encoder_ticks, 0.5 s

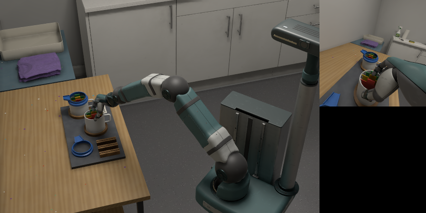R joints 99 46 81 6 40, -20 -734 128, 34 -33 -88, -64 -77 4, 33, tips 15 14 125, 15 81 125, 6 44 69. Torso joints 591. Base. Camera 1169 506 1496, -63 -46 -62, -58 81 -2
3172,2574,2965,2115,2507,33,15,14,125,15,81,125,6,44,69,591,0,0,2048

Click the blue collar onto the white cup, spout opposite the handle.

3147,2544,2942,2177,2288,69,15,-10,124,15,104,124,6,44,74,591,0,0,2048
